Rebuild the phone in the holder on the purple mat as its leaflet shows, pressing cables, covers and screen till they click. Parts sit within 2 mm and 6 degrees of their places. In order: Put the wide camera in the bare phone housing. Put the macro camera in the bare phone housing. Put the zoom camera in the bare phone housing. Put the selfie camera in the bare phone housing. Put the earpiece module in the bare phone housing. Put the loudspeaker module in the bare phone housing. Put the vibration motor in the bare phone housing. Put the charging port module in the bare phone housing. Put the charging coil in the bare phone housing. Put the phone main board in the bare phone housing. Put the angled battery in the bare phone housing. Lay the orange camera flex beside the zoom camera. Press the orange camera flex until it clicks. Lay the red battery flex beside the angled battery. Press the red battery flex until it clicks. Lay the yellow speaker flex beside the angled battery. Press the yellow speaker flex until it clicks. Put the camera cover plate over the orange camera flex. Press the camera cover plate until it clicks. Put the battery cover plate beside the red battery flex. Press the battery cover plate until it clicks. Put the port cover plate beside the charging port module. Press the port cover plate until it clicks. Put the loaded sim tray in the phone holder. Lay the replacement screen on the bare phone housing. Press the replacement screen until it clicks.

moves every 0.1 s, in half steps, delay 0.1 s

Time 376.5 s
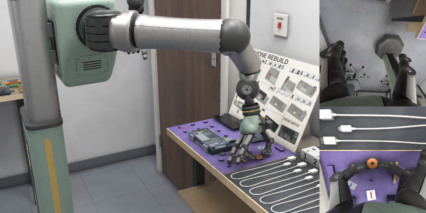C520 R579655552513595472411499454022t500479630i523603629m500518631r477602629e548546515 L476593699500600500539500408126t500576645i523426647m500426647r477426647e408511723

R499496499i500496503r500496503
R499492499t500501499i500496504m500498499r500497503
R499488499
R499486499i500498502r500498502
R499484499i500500499r500499500
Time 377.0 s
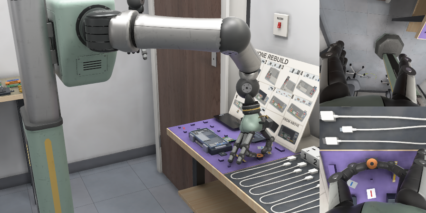C520 R579653552513595472411499454022t500478629i523599632m500517630r477599632e548545515 L476593699500600500539500408126t500576645i523426647m500426647r477426647e408511723

R499482499i500501499r500501499
R499484499i500499500r500499500
hold
hold
hold
R490482510499512499500e506480520
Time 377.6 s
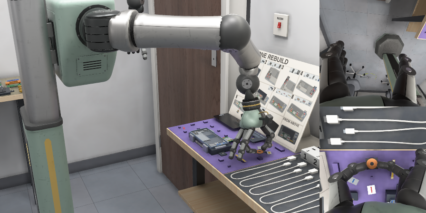C520 R579650552513595472411499454022t500478629i523597634m500517630r477596634e547544514 L476593699500600500539500408126t500576645i523426647m500426647r477426647e408511723

R479466522500528500500e507464537
R464464541500548500500e509456558
R452474554500564500500e508454576
R447484560500572500500e505468576
R445488558500576500500e502482562
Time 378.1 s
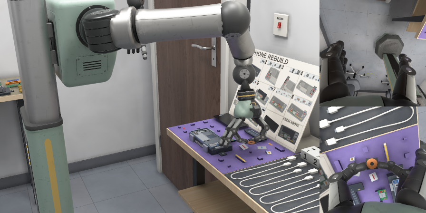C520 R572644560504595470401499486022t500478629i523597633m500517630r477596634e549534525 L476593699500600500539500408126t500576645i523426647m500426647r477426647e408511723

R444494557500578500500e501502545
R444498557501576501500e500504538
R445502558501576501500e501510525
R445504558500574500500e502524516
R449508551500568500500e502526507
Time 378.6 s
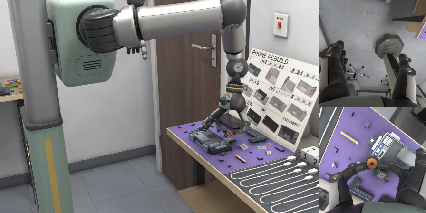C520 R556643576483595475417500555022t500478629i523597633m500517630r477596634e549533537 L476593699500600500539500408126t500576645i523426647m500426647r477426647e408511723

R455510545501560501500e502512504
R460516537501550501500e501518501
R471518528500540500500e503524500
R483520515500524500500e501524501
R490518507501512501500e500518503
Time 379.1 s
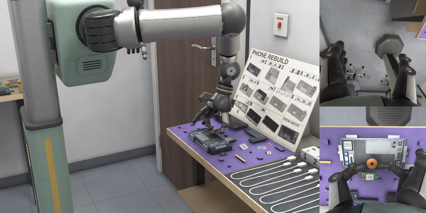C520 R545646588472595486456500590022t500478629i523597633m500517630r477596634e550539538 L475593699500600500539500408126t500576645i523426647m500426647r477426647e408511723

R496512502e500512503
R499504499501502499500e501502501
R500498497501500499500
hold
hold
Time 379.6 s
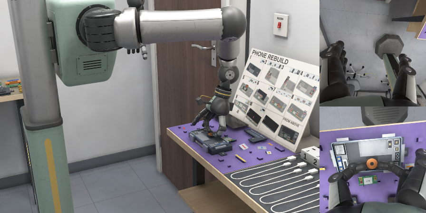C520 R544649590471595488461500592022t500478629i523597633m500517630r477596634e550541537 L476593699500600500539500408126t500576645i523426647m500426647r477426647e408511723

R499502499
R497504497500498500500
R497506497
R499504499501498499500
R499502499
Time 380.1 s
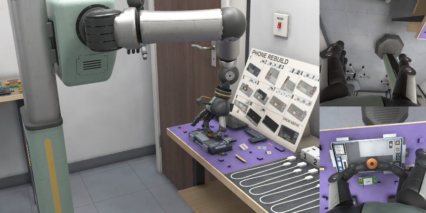C520 R544650590471595488460500592022t500478629i523597633m500517630r477596634e550541538 L476593699500600500539500408126t500576645i523426647m500426647r477426647e408511723

R497500497500498500500
hold
hold
R501500499500498500500
R500500500501496501500
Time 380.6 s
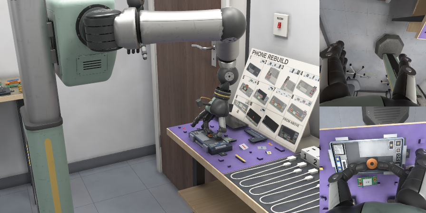C520 R544651590472595487459500591022t500478629i523597633m500517630r477596634e550541538 L476593699500600500539500408126t500576645i523426647m500426647r477426647e408511723

R499498499501496501500
hold
hold
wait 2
R497500497499498499500
hold
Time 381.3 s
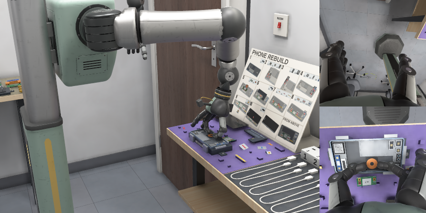C520 R544651590471595487457499590022t500478629i523597633m500517630r477596634e550541539 L476593699500600500539500408126t500576645i523426647m500426647r477426647e408511723

R499500499500500500500
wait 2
Rt500501500
Rm500499500
R500498497t500499500m500501500
hold
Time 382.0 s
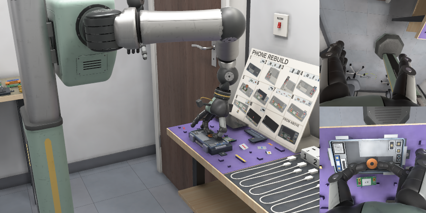C520 R544651590472595487456500590022t500478629i523597633m500517630r477596634e550541539 L476593699500600500539500408126t500576645i523426647m500426647r477426647e408511723

R499494499t500498500m500502500
R499488499t500497500i500503498m500505500r500503498
R499480499t500499500i500504497m500504500r500504497
R500470497i500504497r500504497
R500458497i500503498r500503497
